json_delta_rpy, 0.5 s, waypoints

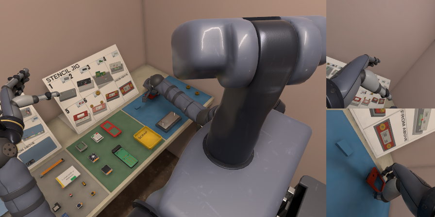R 645 -472 25, -1 -51 -86, 100 -2 0, 31, tips 16 15 125, 15 79 125, 6 44 65, -10 41 58, -21 40 52. L 587 74 441, 18 -98 -9, -95 -15 -29, 96, tips 15 12 123, 21 -106 124, 4 -106 125, -13 -107 122, -28 -104 102. Base. Camera -1 225 824, 46 -55 -70, -77 -64 0

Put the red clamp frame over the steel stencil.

{"right": {"position": {"x": -55.5, "y": 32.7, "z": 41.0}, "rotation": {"roll": 0.0, "pitch": -0.1, "yaw": 0.0}, "grip": 0.17, "thumb": {"thumb_x": 0.7, "thumb_y": 11.7, "thumb_z": -1.3}, "index": {"index_x": 0.9, "index_y": -11.6, "index_z": -1.2}, "middle": {"middle_x": 0.0, "middle_y": 1.0, "middle_z": -2.4}, "ring": {"ring_x": -1.0, "ring_y": 1.2, "ring_z": -1.2}, "little": {"little_x": 0.1, "little_y": 0.7, "little_z": -0.9}}, "left": {"position": {"x": -0.3, "y": 0.0, "z": 0.2}}}
